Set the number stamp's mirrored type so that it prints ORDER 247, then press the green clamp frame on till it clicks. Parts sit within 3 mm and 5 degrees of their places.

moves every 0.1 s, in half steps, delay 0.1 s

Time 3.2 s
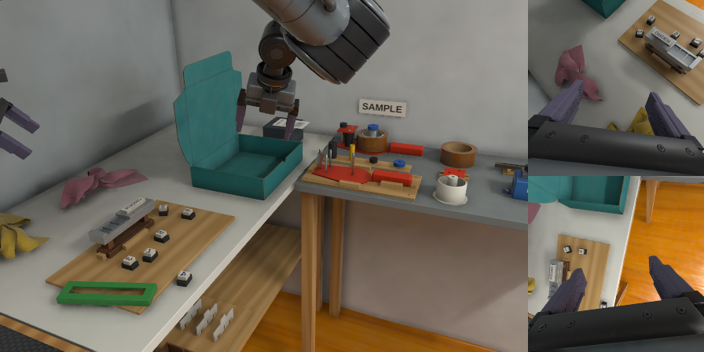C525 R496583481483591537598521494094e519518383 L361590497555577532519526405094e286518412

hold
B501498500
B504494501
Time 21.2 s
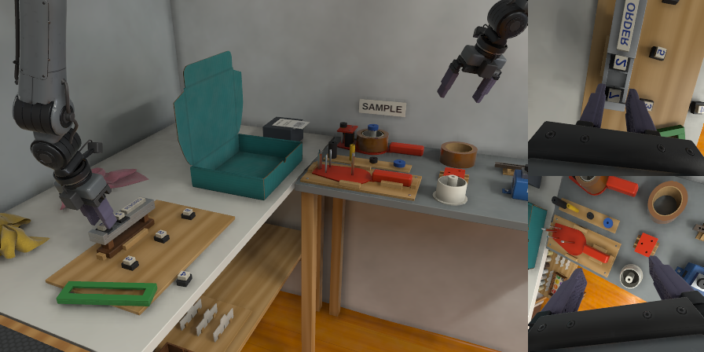C525 R624583535475591533597521515094e667518444 L407624463513595529591500459033e420486436

L551504472500444500503
L566516467500434500500
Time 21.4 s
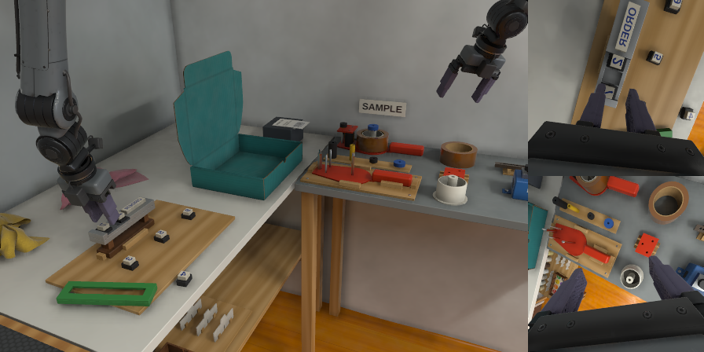C525 R623583536475591533597521515094e667518444 L411623461508595531597500475033e419483437

L566516467499430498500
L563514466499428498500
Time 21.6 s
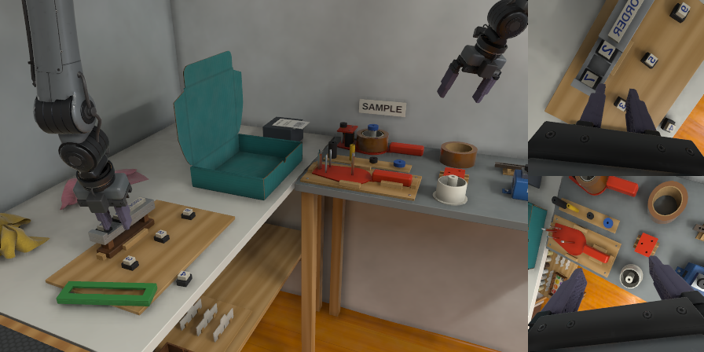C525 R624583536475591533597521515094e667518444 L420625456498595532600499507036e419483436

L564516463498430501500
L566518462498430501500
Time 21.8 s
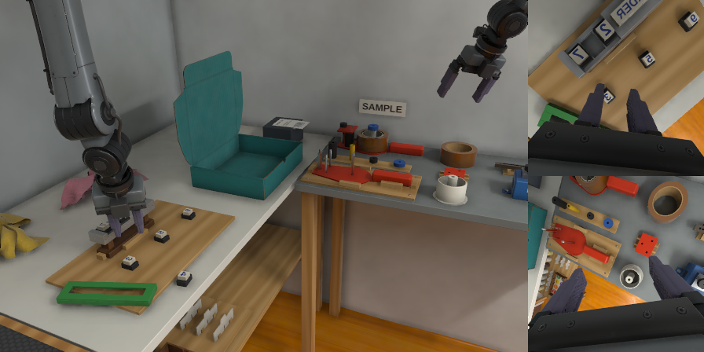C525 R624583536475591533597521515094e667518444 L427627452490595530594499534036e419486435

L564516463500428500500
L564516463500428500500
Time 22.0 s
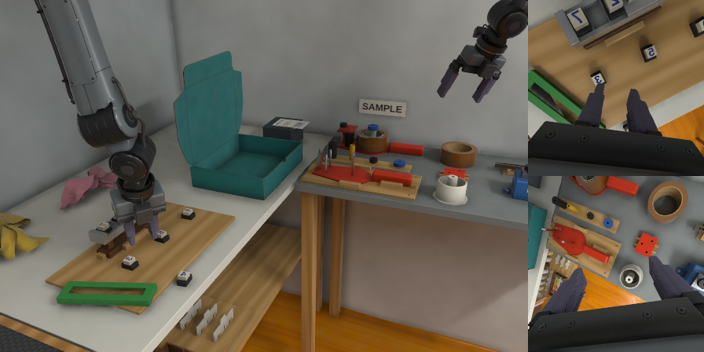C525 R624583536475591533597521515094e667518444 L434629448482595526581499558036e420490433

L566516462497430499503
L567516464499432498500
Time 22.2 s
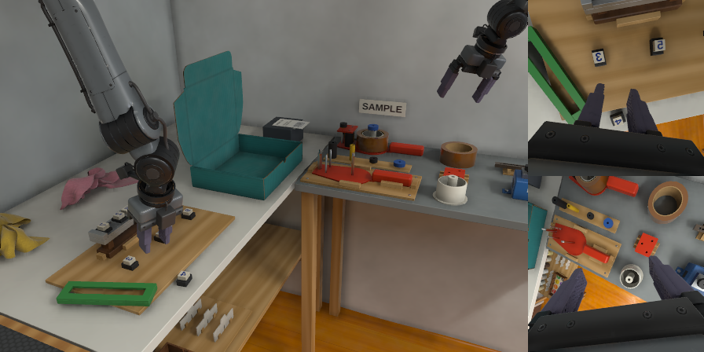C525 R624583535475591533597521515094e667518444 L442630444477595519563500578036e421494431

L561518465500434500500
L547528470498450501500
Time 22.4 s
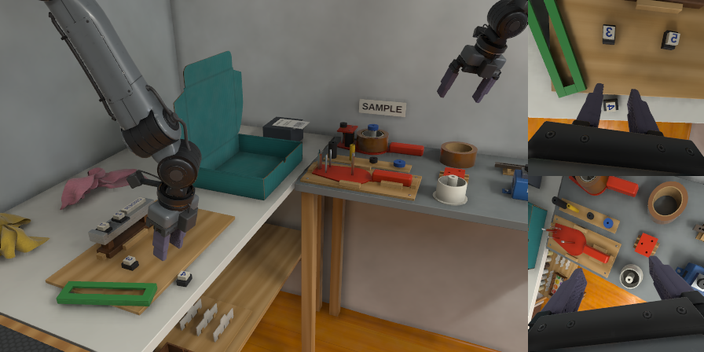C525 R624583536475591533597521515094e667518444 L448632440473595513541499591039e423499429

L531534482498468501500
L514536493500484500500
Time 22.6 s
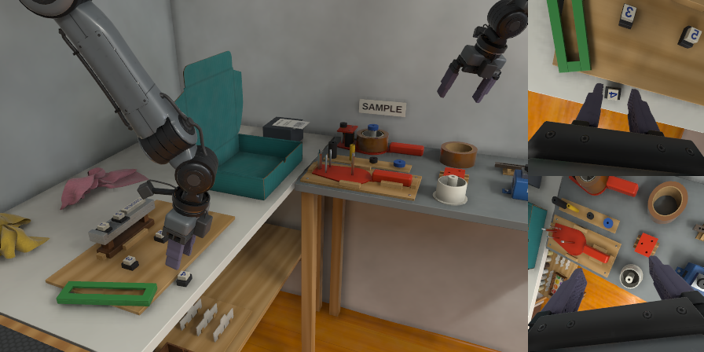C525 R624583536475591533597521515094e667518444 L452636438471595509529500596039e425504426

L505532497499494498500
L502518499
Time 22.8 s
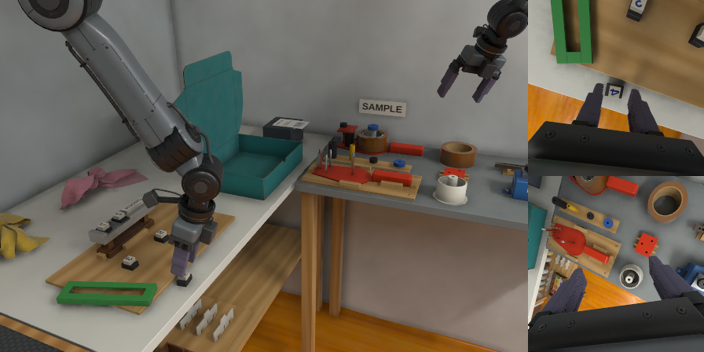C525 R624583535475591533597521515094e667518444 L453640437471595508527500596039e427508425

L500506500500500500500
hold
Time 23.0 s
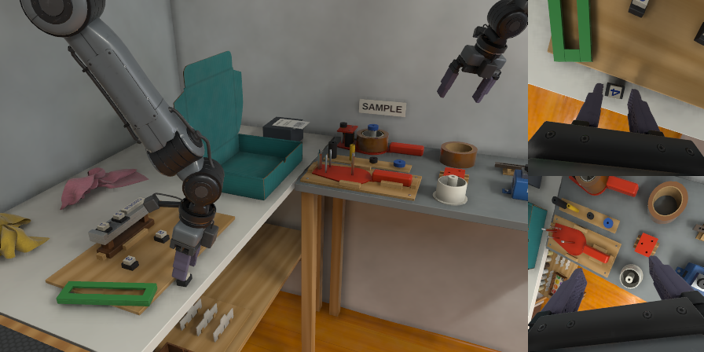C525 R624583536475591533597521515094e667518444 L453641437471595508526500596039e427508425

hold
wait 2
L496508502500504500494
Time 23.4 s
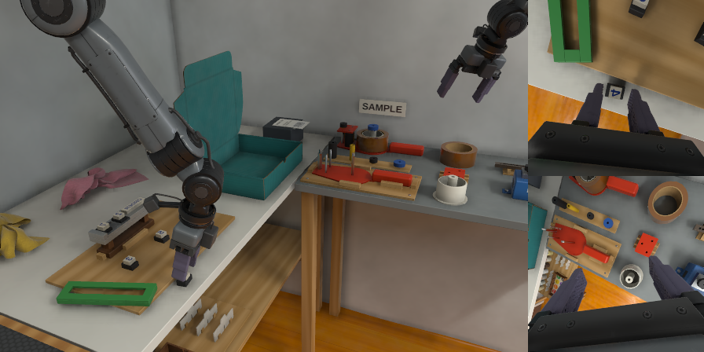C525 R624583536475591533597521515094e667518444 L453641437471595508527500596039e427508425

L494518501500506500461
L498514501500504500500
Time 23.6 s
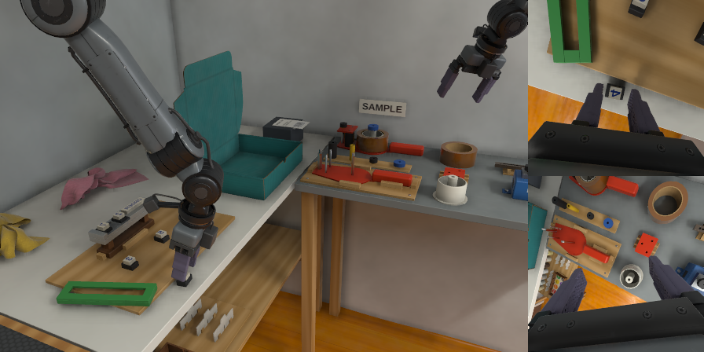C525 R624583536475591533597521515094e667518444 L453641437471595508528500596039e427509425

L502506499
L500502500
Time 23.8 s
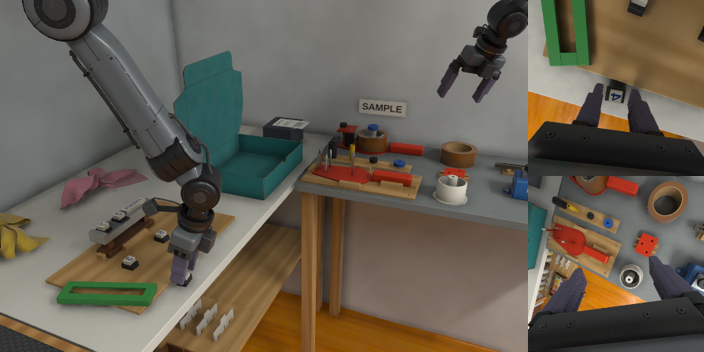C525 R624583535475591533597521515094e667518444 L452643437471595509529500596037e428510425

hold
hold
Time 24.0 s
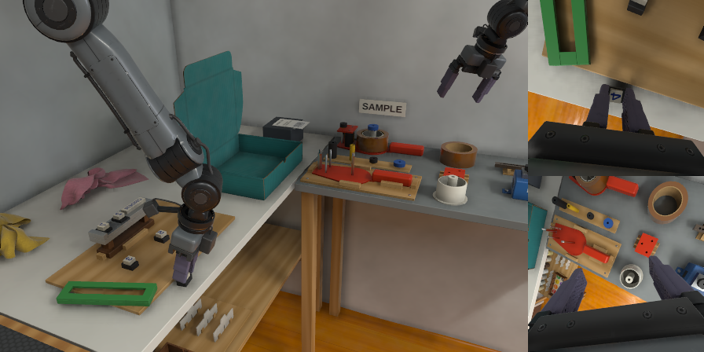C525 R624583536475591533597521515094e667518444 L452643437471595509529500596017e428510425

hold
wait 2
L498478501
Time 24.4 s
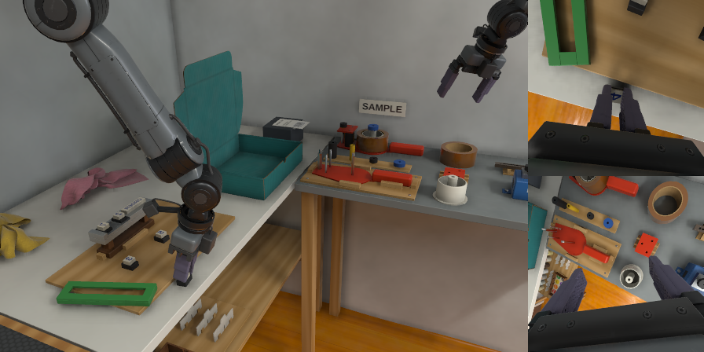C525 R624583536475591533597521515094e667518444 L452643437471595509529500596017e428510425

L494458505500494500500
L471452519500476500500
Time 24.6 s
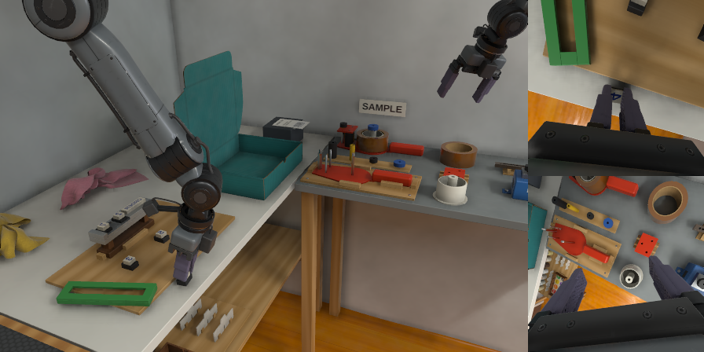C525 R624583535475591533597521515094e667518444 L452642437471595509529500596017e427509425

L451454531500456500500
L437458543500442500500
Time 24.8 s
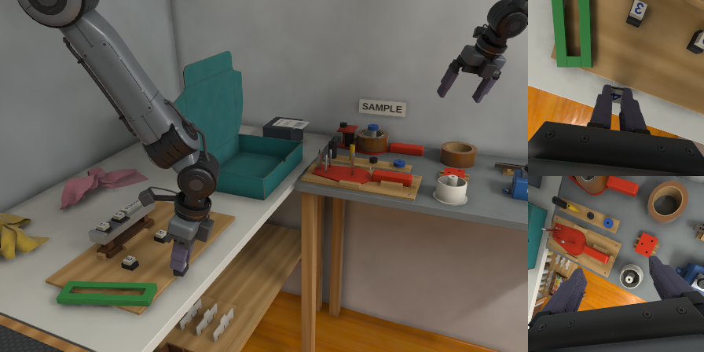C525 R624583535475591533597521515094e667518444 L448635440470595506517500599017e424501428

L429462547498436501500
L426464548498432501500
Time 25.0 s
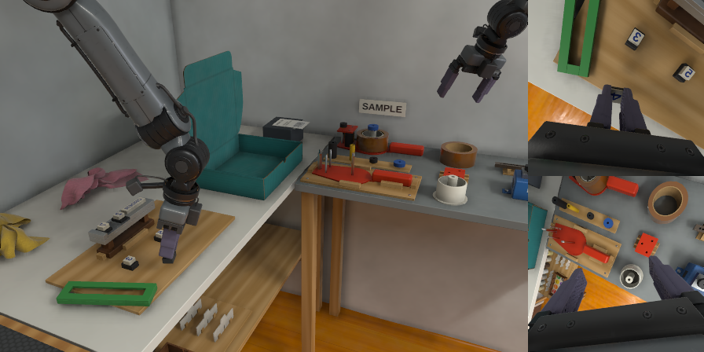C525 R624583536475591533597521515094e667518444 L441630445470595499494499600017e422496431

L427466550500430500500
L427466550500430500500
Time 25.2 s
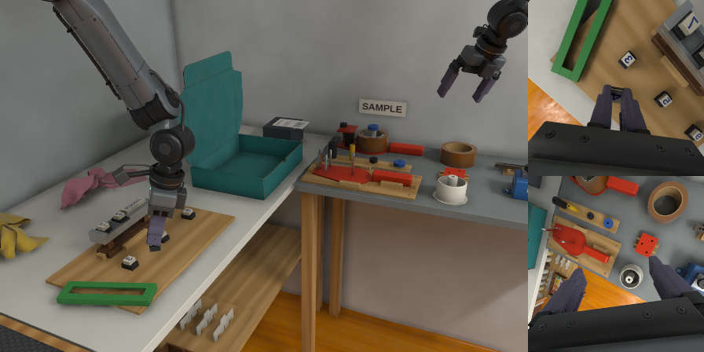C525 R624583536475591533597521515094e667518444 L433627450471595491469500595017e421493434

L429464549500430500500
L429464551499432498500
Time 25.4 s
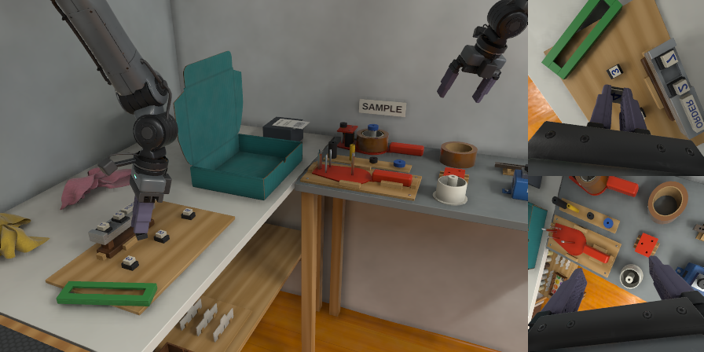C525 R624583536475591533597521515094e667518444 L425623456475595484445500583017e421490436

L431468550498434501500
L442482545498442501500
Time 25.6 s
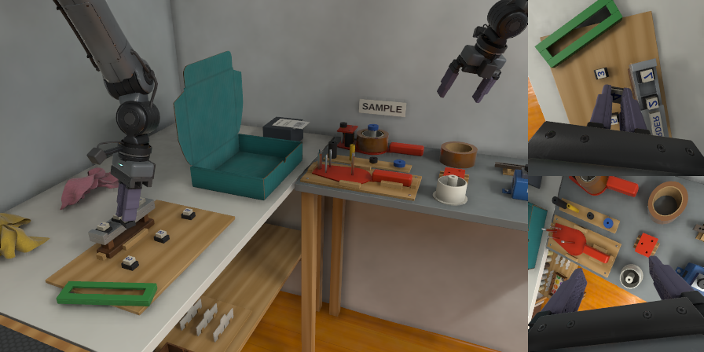C525 R624583536475591533597521515094e667518444 L417619461480595478425500567017e421490438

L456500533500456500500
L475516517500474500500
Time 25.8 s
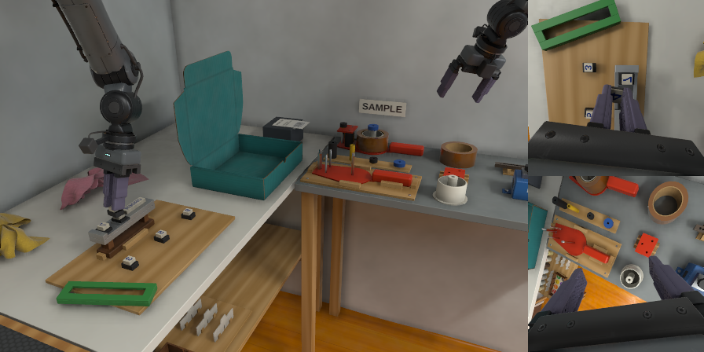C525 R624583536475591533597521515094e667518444 L411617466485595473413500550017e423494438

L490524507500490500500
L499518503
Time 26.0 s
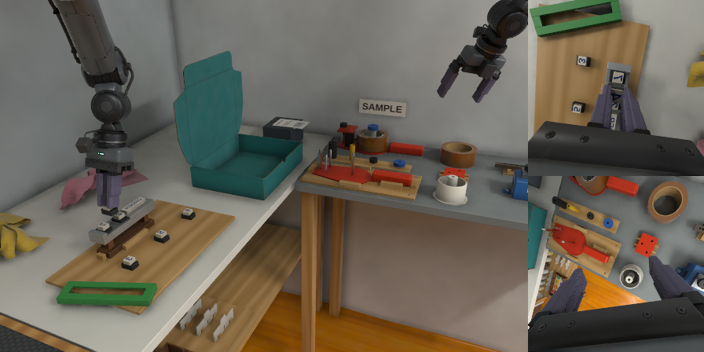C525 R623583536475591533597521515094e667518444 L409619467488595472410501543017e423496439

hold
hold
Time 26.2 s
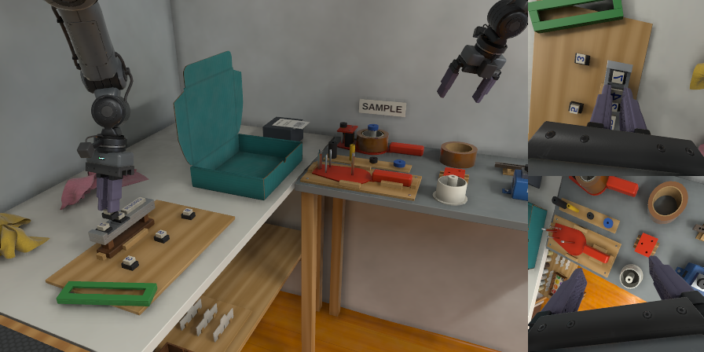C525 R624583535475591533597521515094e667518444 L409621468488595472409501542017e425499439

hold
L499512498
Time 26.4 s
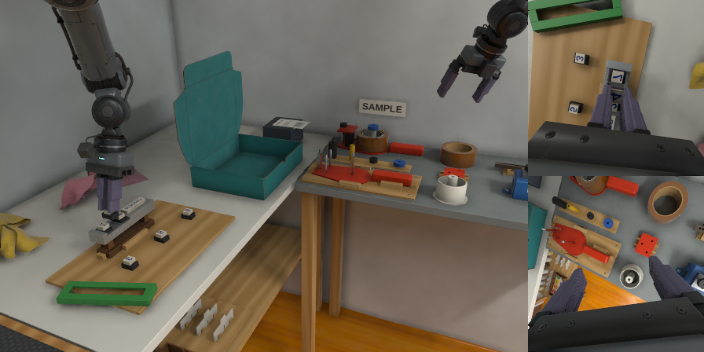C525 R624583536475591533597521515094e667518444 L409621468488595472409500542017e425499439

L499522498
L502524499
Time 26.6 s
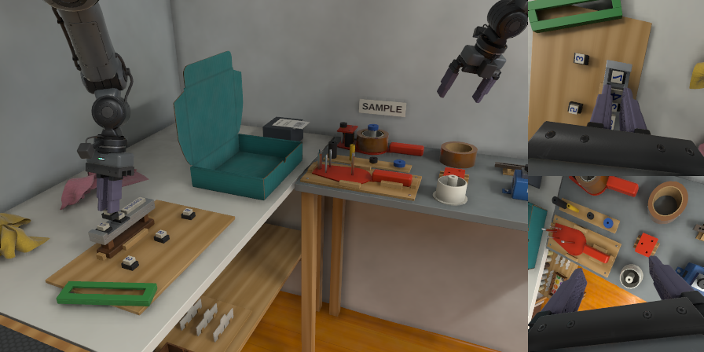C525 R624583536475591533597521515094e667518444 L408623467488595472410501543017e426501439

L500518500
L500516500
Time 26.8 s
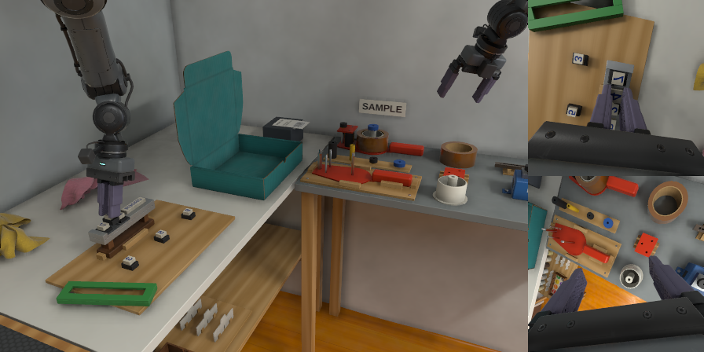C525 R624583535475591533597521515094e667518444 L409625467488595472410501543017e427503439

L500516500
hold
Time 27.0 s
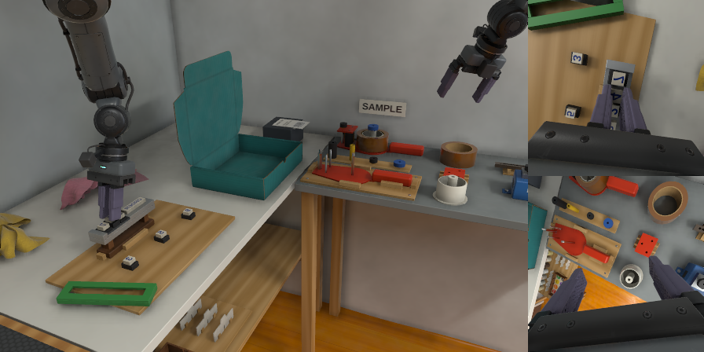C525 R624583536475591533597521515094e667518444 L409627467488595472410501543017e427505439

hold
hold
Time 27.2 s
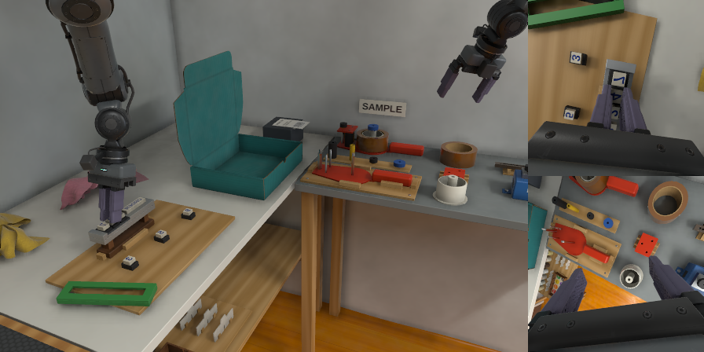C525 R624583536475591533597521515094e667518444 L409627467487595472410500543017e428505439

L500502500500500500516
L500500500
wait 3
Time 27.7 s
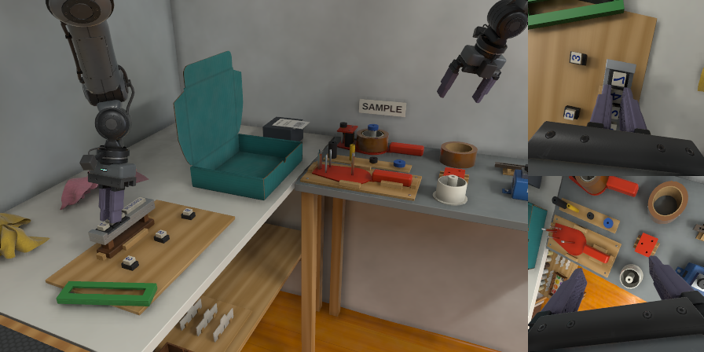C525 R624583536475591533597521515094e667518444 L409627467487595472410500543021e428505439

hold
hold
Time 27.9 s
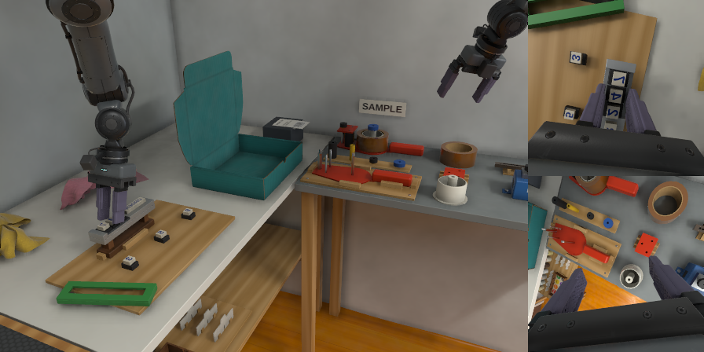C525 R624583536475591533597521515094e667518444 L409627467487595472410500543033e428505439

hold
L500478500
L500456496500504500505
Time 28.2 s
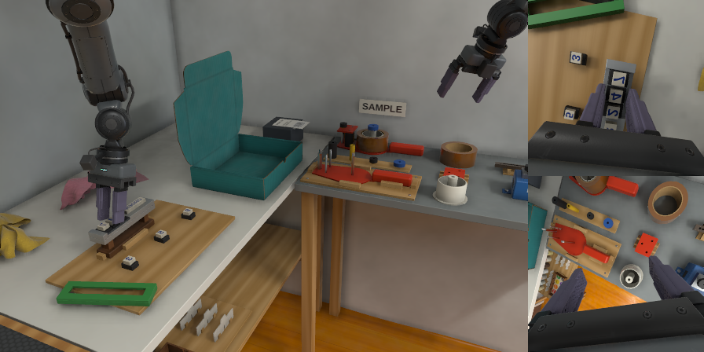C525 R624583535475591533597521515094e667518444 L409626467488595472410501543033e427503439

L499454480501518502500
L506468459501534502514
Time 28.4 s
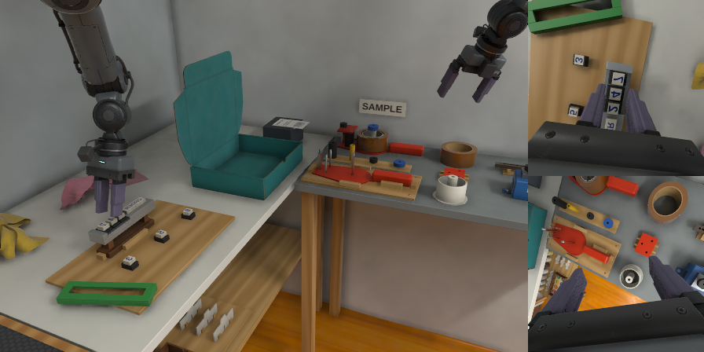C525 R624583536475591533597521515094e667518444 L408621467486595473411500545033e425500438

L514500435500550500500
L517528418499564498510
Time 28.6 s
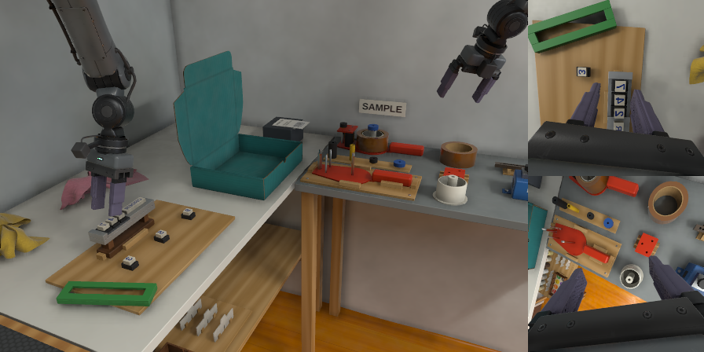C525 R623583536475591533597521515094e667518444 L410619459480595477423499563047e421489437

L520542410498570501500
L519544412499572503510
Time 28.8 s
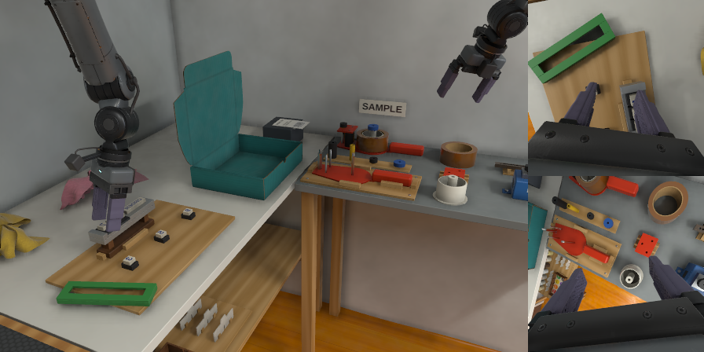C525 R624583535475591533597521515094e667518444 L412624449474595482442500582056e420488435

L520544414500572500500
L518542415500570500507
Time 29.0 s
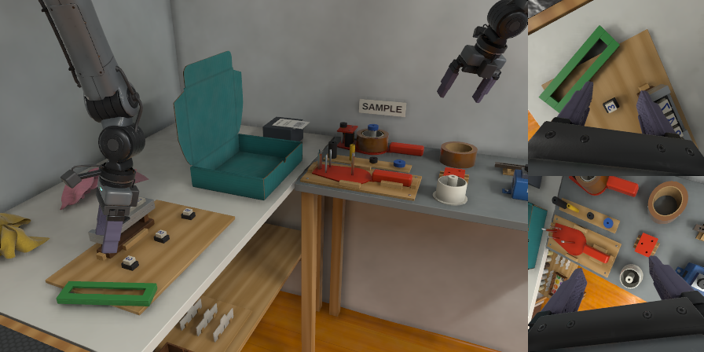C525 R624583536475591533597521515094e667518444 L414629439470595489467500594066e420489432

L517542422500564500500
L515540436501554502500
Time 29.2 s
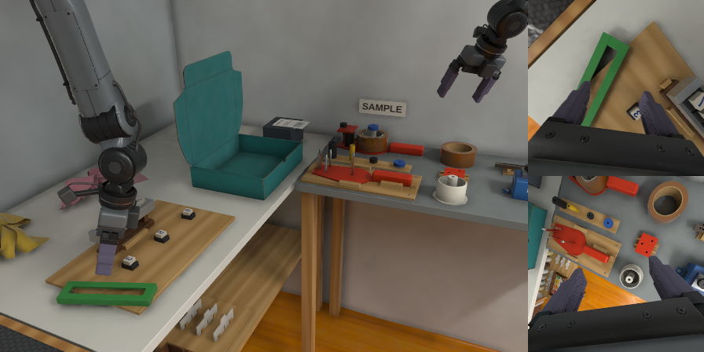C525 R624583536475591533597521515094e667518444 L416632432469595495485501599073e420490430

L510536462503536501500
L504530482502516499500
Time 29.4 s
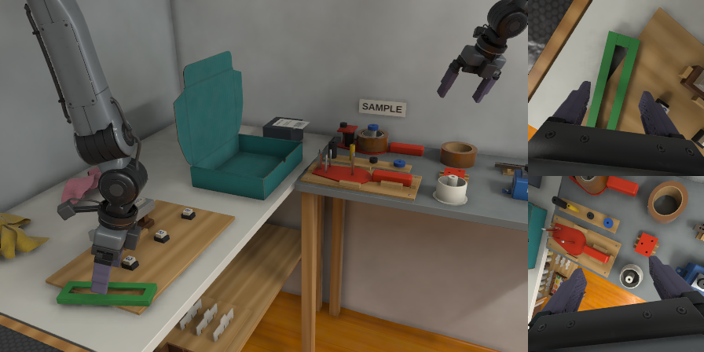C525 R624583535475591533597521515094e667518444 L418638425468595502506500600073e421496423

L501518497500504500500
hold
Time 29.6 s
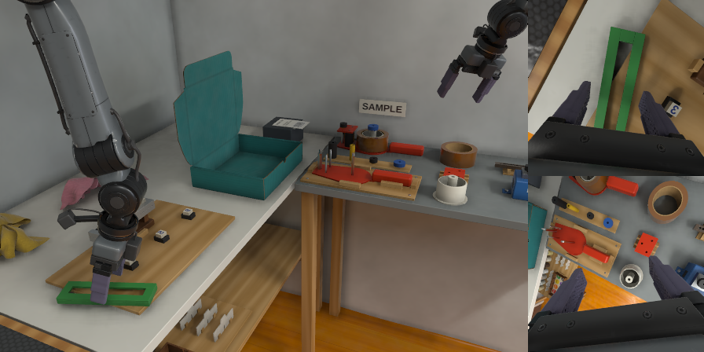C525 R624583536475591533597521515094e667518444 L418640425468595502508500600073e422498422

hold
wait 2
L496514502500502500493
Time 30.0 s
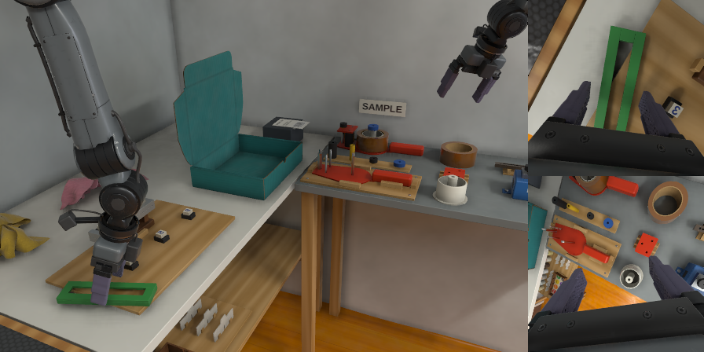C525 R624583536475591533597521515094e667518444 L418640425468595502508500600073e422498422

L493524504500502500460
L496520502500500500460
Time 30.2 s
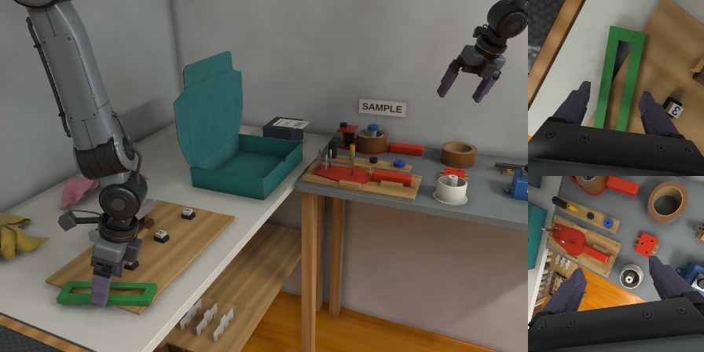C525 R623583536475591533597521515094e667518444 L417642425468595503509500600073e423501421

L498508501500500500460
hold
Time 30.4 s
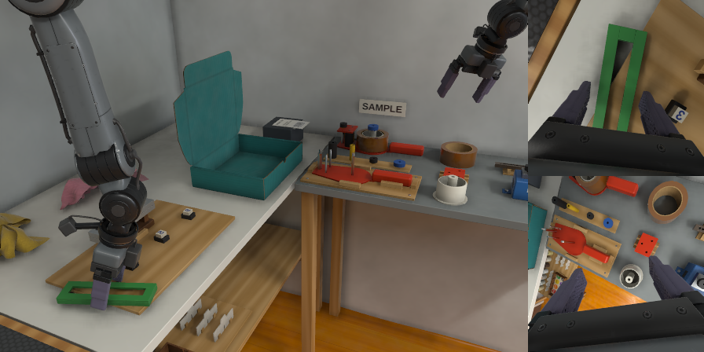C525 R624583535475591533597521515094e667518444 L417644425468595503508500600066e424502420

L500500500500500500460
L500500500500500500490
